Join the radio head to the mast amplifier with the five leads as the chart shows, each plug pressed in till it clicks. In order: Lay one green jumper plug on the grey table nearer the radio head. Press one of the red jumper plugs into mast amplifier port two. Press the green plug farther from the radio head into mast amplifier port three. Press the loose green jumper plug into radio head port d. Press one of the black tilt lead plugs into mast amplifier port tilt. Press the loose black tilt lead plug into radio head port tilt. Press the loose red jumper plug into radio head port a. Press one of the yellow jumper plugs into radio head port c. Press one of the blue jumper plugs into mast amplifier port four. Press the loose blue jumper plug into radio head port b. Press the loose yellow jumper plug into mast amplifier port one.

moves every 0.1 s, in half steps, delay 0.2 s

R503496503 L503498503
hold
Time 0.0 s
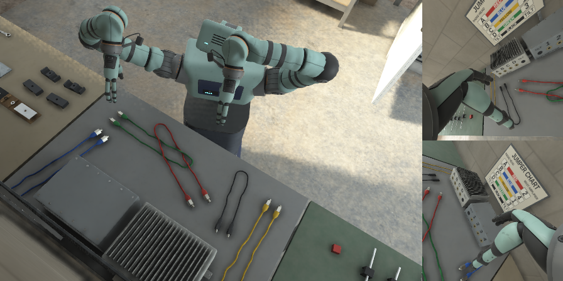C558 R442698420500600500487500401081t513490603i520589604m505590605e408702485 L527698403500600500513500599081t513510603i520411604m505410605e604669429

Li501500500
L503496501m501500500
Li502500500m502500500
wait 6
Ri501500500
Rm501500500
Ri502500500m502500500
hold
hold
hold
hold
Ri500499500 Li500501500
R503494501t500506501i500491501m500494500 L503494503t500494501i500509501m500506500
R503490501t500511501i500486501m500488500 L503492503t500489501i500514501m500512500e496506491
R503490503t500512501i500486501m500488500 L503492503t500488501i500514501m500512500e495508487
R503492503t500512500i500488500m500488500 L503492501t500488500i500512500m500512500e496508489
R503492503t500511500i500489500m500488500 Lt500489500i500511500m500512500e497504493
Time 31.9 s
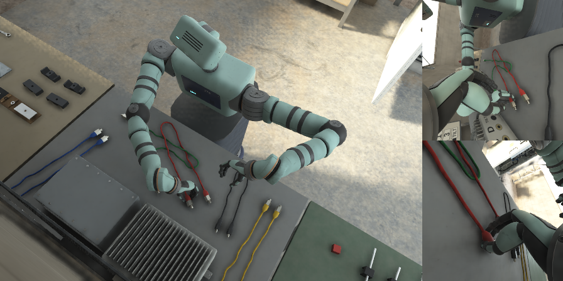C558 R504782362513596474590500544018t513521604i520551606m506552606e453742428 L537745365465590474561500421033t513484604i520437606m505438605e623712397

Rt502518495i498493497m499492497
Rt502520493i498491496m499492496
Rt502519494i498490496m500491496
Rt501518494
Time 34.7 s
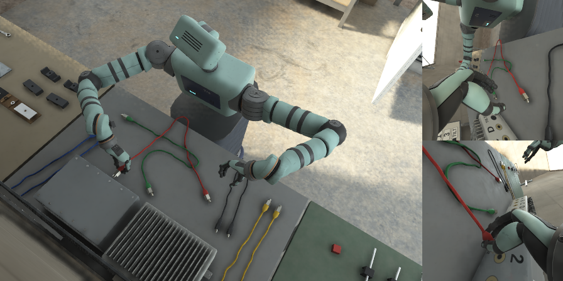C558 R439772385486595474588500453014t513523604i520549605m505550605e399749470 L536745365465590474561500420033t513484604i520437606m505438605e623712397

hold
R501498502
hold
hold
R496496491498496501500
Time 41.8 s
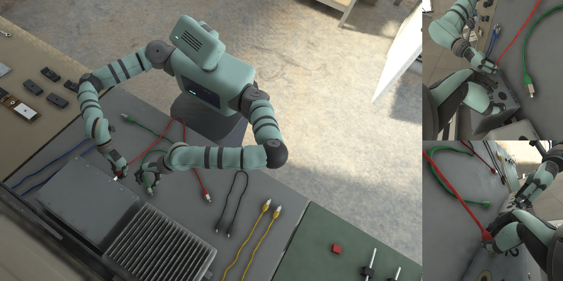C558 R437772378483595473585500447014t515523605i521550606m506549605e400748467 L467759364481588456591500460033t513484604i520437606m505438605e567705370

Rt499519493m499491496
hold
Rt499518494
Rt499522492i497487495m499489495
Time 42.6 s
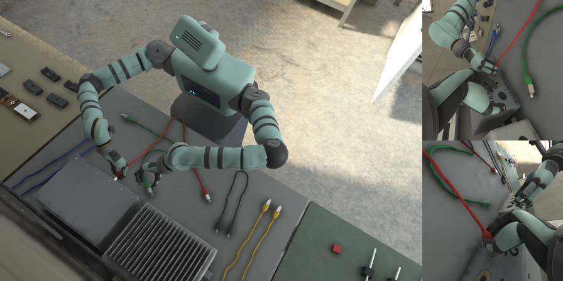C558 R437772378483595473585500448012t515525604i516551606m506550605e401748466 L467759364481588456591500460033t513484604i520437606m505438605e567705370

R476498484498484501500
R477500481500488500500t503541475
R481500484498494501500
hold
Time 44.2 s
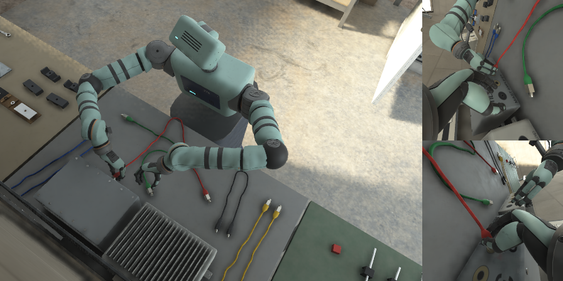C558 R435772377484595472586500449012t515526604i515552606m506550605e400748466 L467759364481588456591500460033t513484604i520437606m505438605e567704370

Rt501499500i501502500m501502500 L501496504
R501494504t501499500i501502500m500502500 L501494504
R501492504t500496499i501506499m500505499
R502484506t498491500i501509499m500510500 L501496502
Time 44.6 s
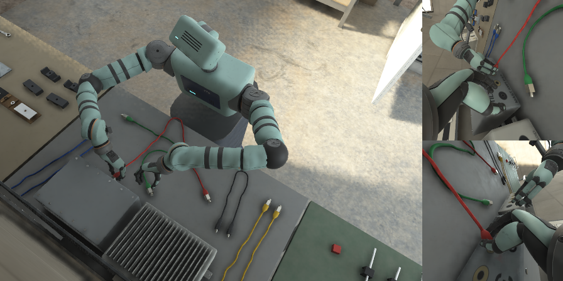C558 R435771377484595472586500449017t516523604i519554607m506553606e400747467 L467759364481588456591500460033t513484604i520437606m505438605e567704370

R506474509t497493500i500508499m500509500 L500496504500502500500
R504456516500498500500 L495500519500510500500
R498442527498492501500i500501500 L490504539502520499500
R482448546496482501500t499500500 L483502561504534499500
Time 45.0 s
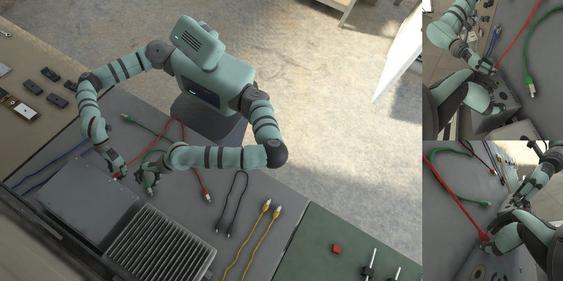C558 R436767379484595472586500449033t514516604i520562605m506562605e400744467 L466758365480588457591500458033t513484604i520437606m505438605e567705370

R468460560494474502500 L477498578503542497500
R458474567494468502500 L473498584505546496500
R452480569494466502500m499500500 L473496584505548496500
R452484569493466503500 L475496583505548496500
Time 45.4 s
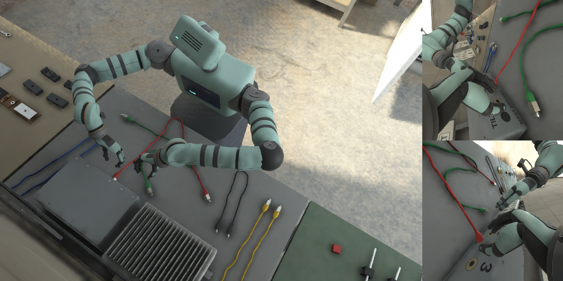C558 R432758387486594468592500460035t513516604i520563606m506563605e396741474 L462759377472589464579500439033t513484604i520437606m505438605e563707369

R452484569493466503500 L474496581503546497500
R452484569494464500500 L474496581503546497500
R452484569494464500500 L475496583502546495500
R451484567494466500500 L473498582502546495500
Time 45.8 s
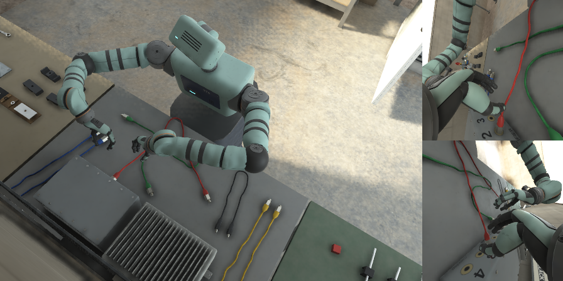C558 R420754403495591459599500488034t513516604i520563606m505563605e391738490 L455759397464591480549499413033t513484604i520437606m505438605e549712369

R451484567494466500500 L473500582502548495500
R453484566493464499500 L474500581502548495500
R453484566493464499500 L474502581500546496500
R455484565493466499500 L474504581500546496500
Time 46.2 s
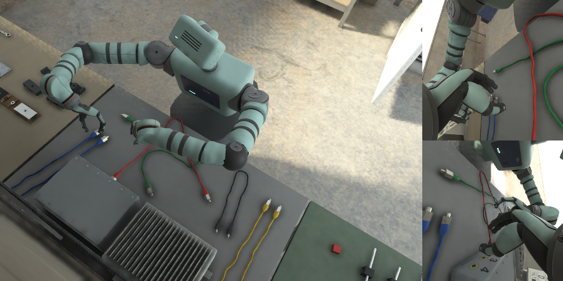C558 R409751417507588453599500514034t513516604i520563606m505563605e390733501 L448759416464593495514500401033t513484604i520437606m505438605e532715374

R460484561495470498500 L474508581500546496500
R468488545497478499500 L475514583499546496500
R481492527498486501500 L474522581499544496500
R493496514498492501500 L477532572499540496500
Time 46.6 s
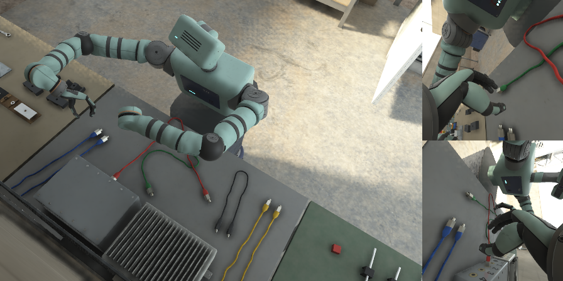C558 R400748431520585452593499537034t513516604i520563606m505563605e391728507 L441761435468595507478500402033t513484604i520437606m505438605e513718386

L481538561497534499500
L491534536498520501500
L501522513500508500500
L504510500
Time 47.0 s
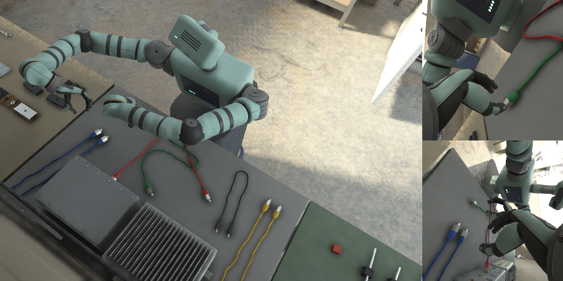C558 R397747433522585452591500542034t513516604i520563606m505563605e391728507 L436769450474596514451500413033t513484604i520437606m505438605e501722400

hold
L503496501
hold
hold
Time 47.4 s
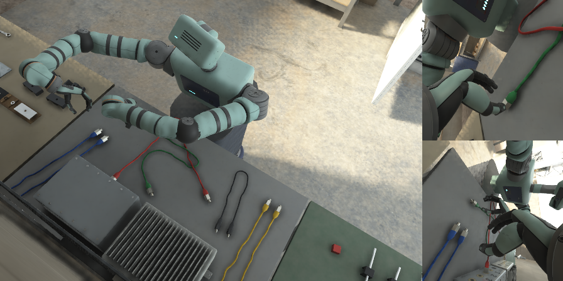C558 R397747433522585452591500542034t513516604i520563606m505563605e391728507 L436772450475596515450501413033t513484604i520437606m505438605e501723400

hold
R506496500 L506498500
R508496499 L506498500
hold
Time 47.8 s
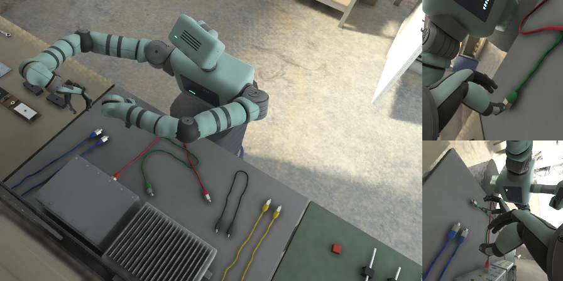C558 R397747433522585452591500542034t513516604i520563606m505563605e391728507 L436771450475596515450500413033t513484604i520437606m505438605e501723400

L504496500
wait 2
L503522501t500495500i500506500m500505500
L501544502498498501500
L502544499t500495500i500506500m500505500
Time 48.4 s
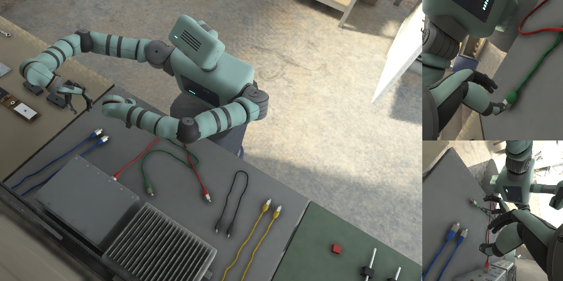C558 R398747433522585452591500542034t513516604i520563606m505563605e391728507 L436771450475596515450500413033t513484604i520437606m505438605e501723400

L502534499t500496500i500507500m500505500
L503520501t500496500i500506500m500505500
L504510500t500496500i500507500m500505500
Lt500498500i500503500m500505500
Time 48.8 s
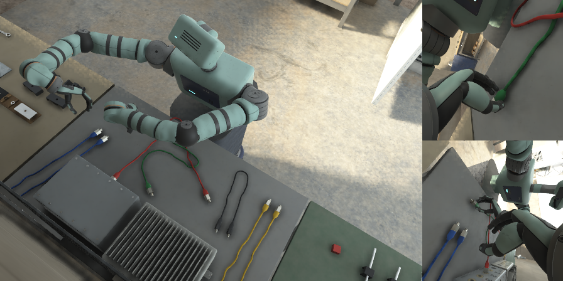C558 R398747433522585452591500542034t513516604i520563606m505563605e391728507 L436781450474596514451500413021t513478604i520445606m505444605e500728400

Lt500497499i500503499m500501499
R503498501 Lt501489497i499506498m500504498
Lt502482494i499509496m500506496
Lt502481494i499510496m499508497
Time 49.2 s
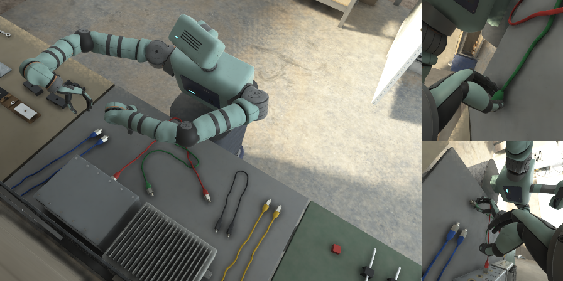C558 R398747433522585452591500542034t513516604i520563606m505563605e391728507 L436782450474596514451500413016t512476604i520449606m505448605e500729400

Lt502481494i498511496
L503494501
L503480501
L504460500t503482494
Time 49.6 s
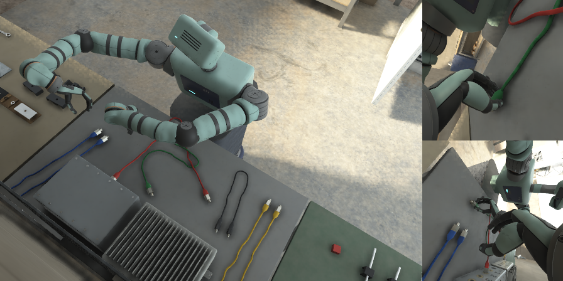C558 R398747433522585452591500542034t513516604i520563606m505563605e391728507 L436782450474596514451500413014t512475604i520449606m505449605e500729400

L503434490500492500500
L501416476500480500500
L501430459500468500500
L500452446500458500500
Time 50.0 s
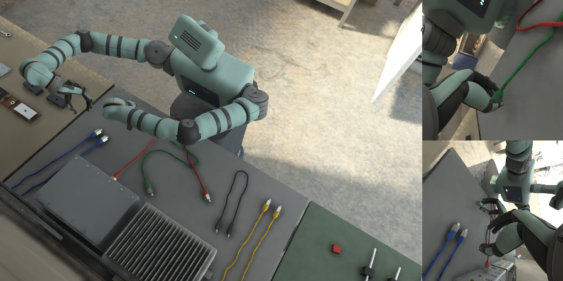C558 R398747433522585452591500542034t513516604i520563606m505563605e391728507 L436772448474596513455500411014t513475604i519448606m505449605e501724399

L497470439500454500500
L497480439503454501500
L498486441503452501500
L496490441500452500500
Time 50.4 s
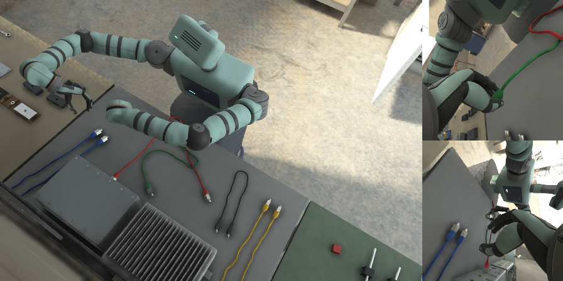C558 R398747433522585452591500542034t513516604i520563606m505563605e391728507 L435762434471596503490500401014t513475604i519448606m504449605e512718388

L496494441500454500500
L496496441500454500500
L498498441498454501500
L498498441498454501500
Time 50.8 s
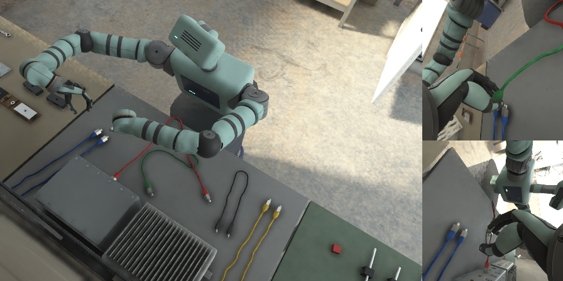C558 R398747433522585452591500542034t513516604i520563606m505563605e391728507 L433762420472596493526500403014t513475604i519448606m504449605e520715382

L495500439500454500500
L496504441500452500500t501482493i499512496
L495506439500452500500
L493512440500456500500
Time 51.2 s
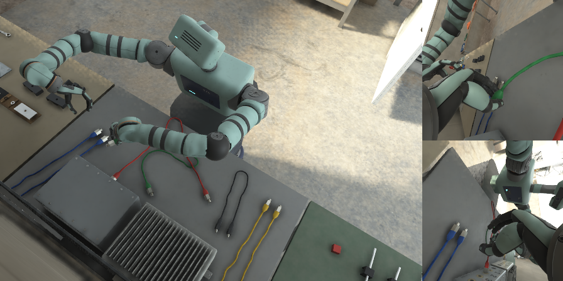C558 R398747433522585452591500542034t513516604i520563606m505563605e391728507 L432763406476596483559500419014t513475604i520449606m504449605e525712379

L490528444500464500500
L487538451500474500500
L489532468498486501500
L496520484
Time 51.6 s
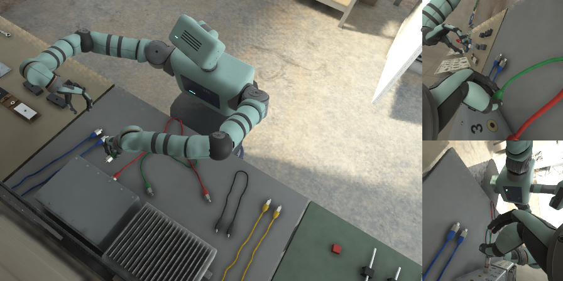C558 R398747433522585452591500542034t513516604i520563606m505563605e391728508 L430767394482596478577500437013t512475604i521449606m505449605e526711379

L500508496
hold
hold
hold
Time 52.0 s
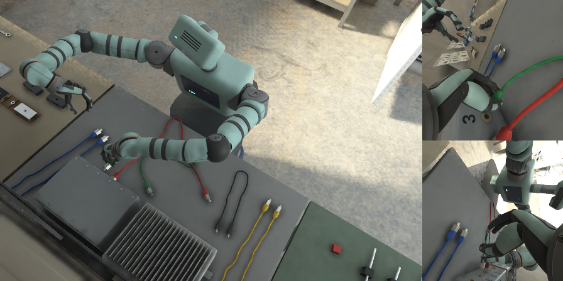C558 R398747433522585452591500542034t513516604i520563606m505563605e391728508 L428772391482596476580500440013t512475604i521449606m505449605e525714378

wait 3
L503496503
hold
Lt503482494
hold
hold
L497498493506494498500
L493498483507492495500
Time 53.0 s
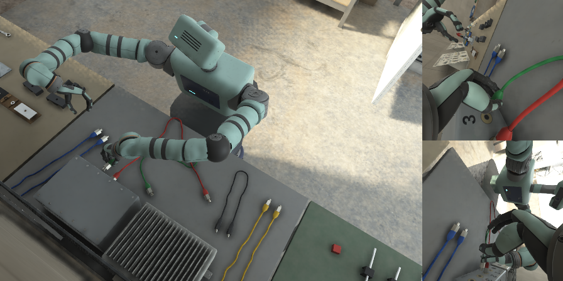C558 R398747433522585452591500542034t513516604i520563606m505563605e391728508 L428772391482595476580500439013t512475604i521449606m505449605e525714379

L494498485505494496500
L496496489
L497496493
L497496493
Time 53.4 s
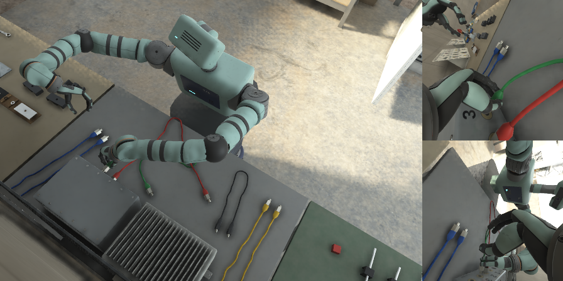C558 R398747433522585452591500542034t513516604i520563606m505563605e391728507 L427772388486597479582500443013t512475604i521449606m505449605e523716379

L497496493
L496496491
L499496492
hold
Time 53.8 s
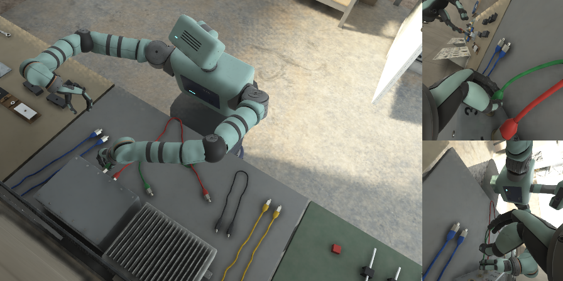C558 R398747433522585452591500542034t513516604i520563606m505563605e391728508 L425772387486597479582500443013t513475604i521449606m505449605e521717380

Lt503481494i497512495m500507497
hold
hold
hold
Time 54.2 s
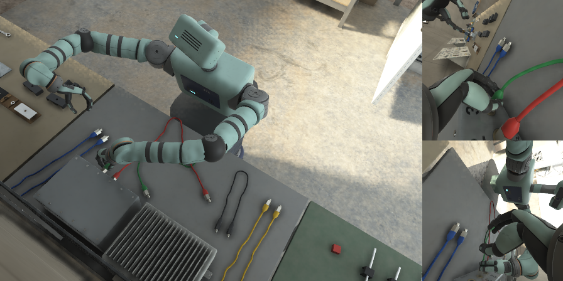C558 R398747433522585452591500542034t513516604i520563606m505563605e391728507 L425772386486597479582500443013t513475604i520449606m505449605e521718380

hold
L503498492498502501500
L504498488498506501500t503471487i497518492m499512494
L503498480501512502500t505459476i496525488m499518490
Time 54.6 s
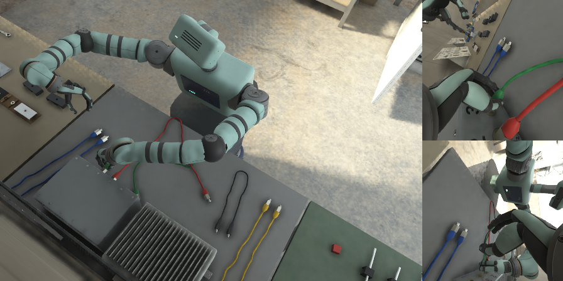C558 R398747433522585452591500542034t513516604i520563606m505563605e391728507 L425772386486597479582500443014t514475604i520449606m505449605e521718380

L498498475501518502500t506459474i495526487m499519489
L496500469498518501500
L494500468498512501500i496525488m499520489
L493502473t502462475i495526487m499521488
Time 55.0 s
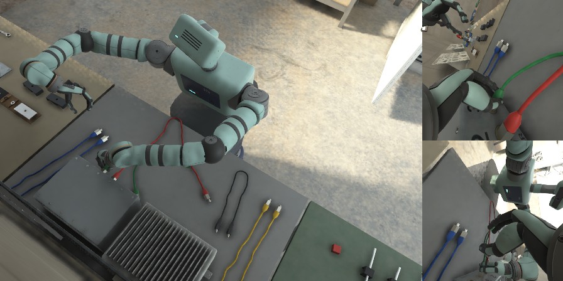C558 R398747434522585452591500542034t513516604i520563606m505563605e391728507 L425772384483597482575501433012t516472604i520447606m505449605e520722380

L496502478
L502500488498494501500
L507500497498490501500
L510500504498482501500
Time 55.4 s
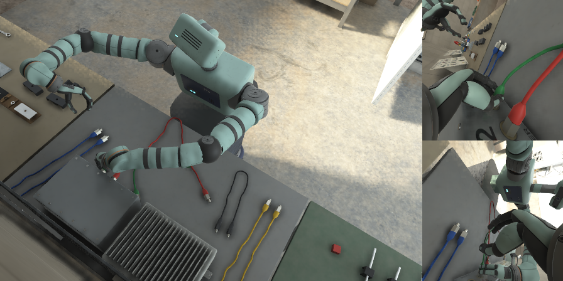C558 R398747433522585452591500542034t513516604i520563606m505563605e391728507 L424772382482597482572501430011t521470602i521445607m505448605e519723381

L511498511500476500500
L511498511500484500500
hold
L509498507501498497500t504463476
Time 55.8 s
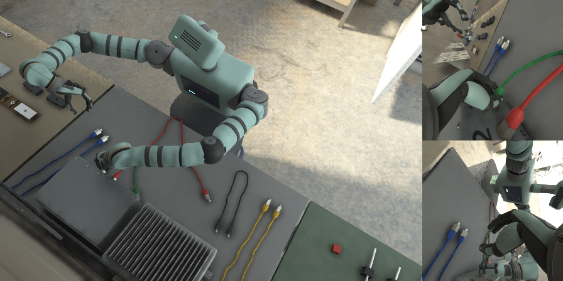C558 R398748432522585452591500542034t513516604i520563606m505563605e391728507 L424772383484597479580501440012t517471603i521446606m505447605e522719379

hold
hold
L507496506t504469484i496520492m499518492
Lt501489496i499507498m500506498
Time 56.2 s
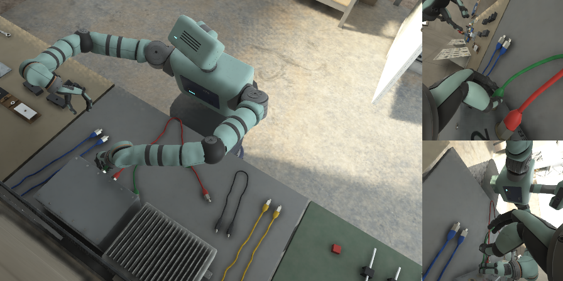C558 R398748433522585452591500542034t513516604i520563606m505563605e391728508 L424772383485597479581500441012t516471603i521447606m505447605e522718379

L507494506t500501500i501500500m501500500
Li501499500m502499500
L506494504t501501500i500498500m501498500
L506492504t501501500i500498500m500498500
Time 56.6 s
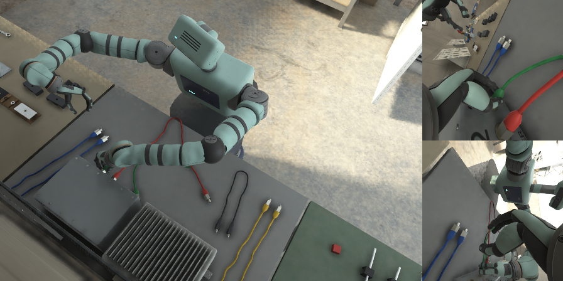C558 R398747433522585452591500542034t513516604i520563606m505563605e391728508 L425772384485597479581500441016t515474604i521446607m505446606e521718380

L507480506t500505500i500494499m500494500
L511466506501500504500t499506500i500495499m500495500
L522448506509498512500t498505501i499497499m500498500
L533440506516498519500i499500500
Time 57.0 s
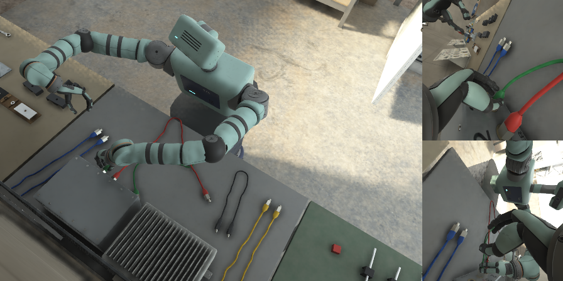C558 R398747433522585452591500542034t513516604i520563606m505563605e391728508 L425769385485597479581500441023t515477604i521441606m505441606e523716379

L540460499524496527500
L543486489528494532500t499500500i500501500
L543496485528488532500
L541500484526480528500
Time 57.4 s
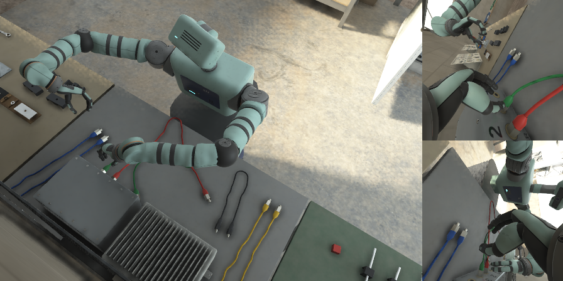C558 R398747433522585452591500542034t513516604i520563606m505563605e391728507 L432760386469595492581522445028t514481604i520440606m505441606e538718371

L536500483523474525500
L535500486517470521500e550470495
L531502492512468514500e517398521
Re498502490 L531500492510468509500e486364546
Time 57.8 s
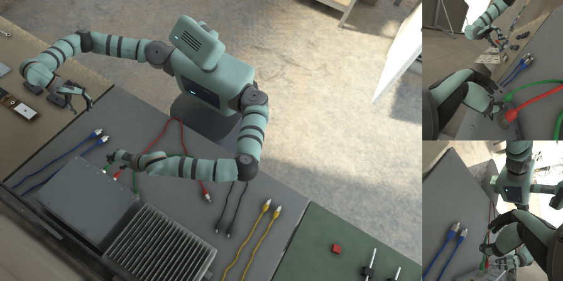C558 R398747433522585452591500542034t513516604i520563606m505563605e391728508 L438760382452587501581545462027t513480604i520441606m505441606e550723367

L532498483505462502500e473374561
L534500478500458494500e467402563
L531504470493454483500e461418565
L529508469490456476500e451428571
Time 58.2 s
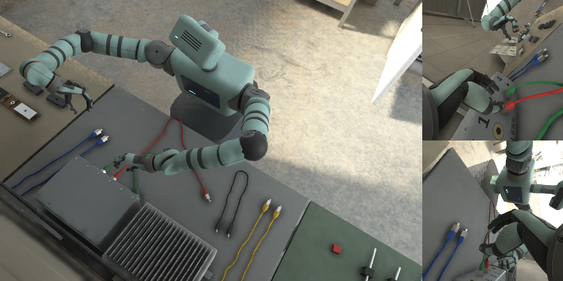C558 R398747433522585452591500542034t513516604i520563606m505563605e391728507 L446760379446584492584553490027t513480604i520441606m505441606e549692379

L523510471490462470500e440438580
L517514474490466463500e429452587
L513522473491470462500e424472580
L509532475492476464500e432498551
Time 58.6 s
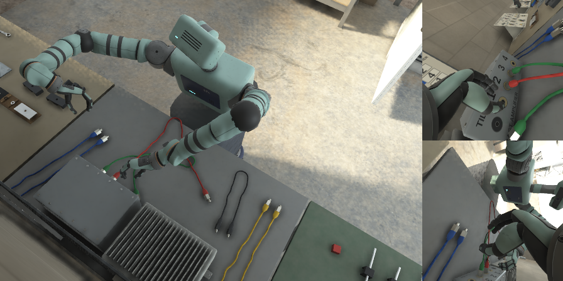C558 R398748433522585452591500542034t513516604i520563606m505563605e391728507 L452763371468591474592537515027t513480604i520441606m505441606e537678395

L507534484497484475500e455516516
L505530496500494489500e475520497
L503516501e486516493
L501506502499500498500e490510496
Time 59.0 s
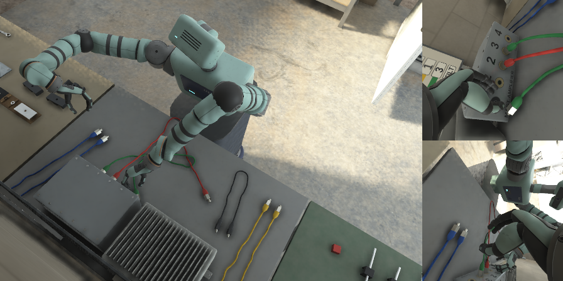C558 R398747433522585452591500542034t513516604i520563606m505563605e391728507 L454769366492594467594518529027t513480604i520441606m505441606e529678401

Lm500499500
hold
hold
hold
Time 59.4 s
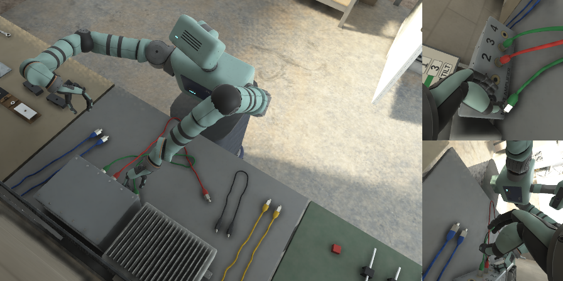C558 R398747433522585452591500542034t513516604i520563606m505563605e391728507 L455771366493594466594517529027t513480604i520441606m505441605e528679400

L502518499i500501500m500501500
L504538499502500499500t500495499i500504499m500503499e500538457
L504540499t501488498i499507499m500506498e504544451
L504532499t501482495i499509498m500509497e503540460
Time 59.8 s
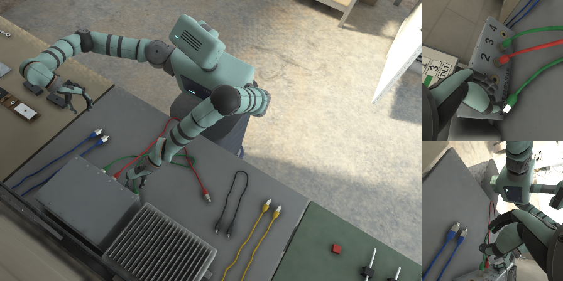C558 R398747433522585452591500542034t513516604i520563606m505563605e391728507 L455774366494594467594517529026t513480604i520441606m505442605e528683396

L503520501t499503501i500498501m500498501e501530471
L503510501t499509502i501495501
L503508501t499512503i501494501
Lt500506501
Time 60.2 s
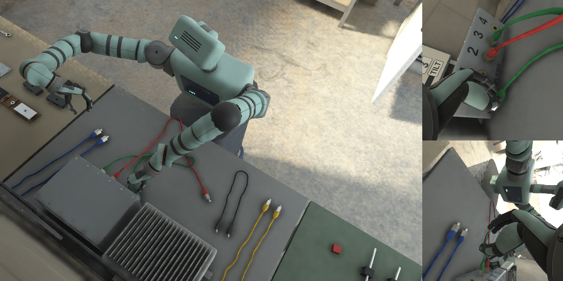C558 R398747433522585452591500542034t513516604i520563606m505563605e391728507 L455780366494594467594516529009t513469602i519447605m505448603e529687390

Lt500502500i500499500
Li500501500
Lt500495500i500504500m500503500
L503498501i500506500m500505500
L503500501t500495500i500506500m500505500e504512488
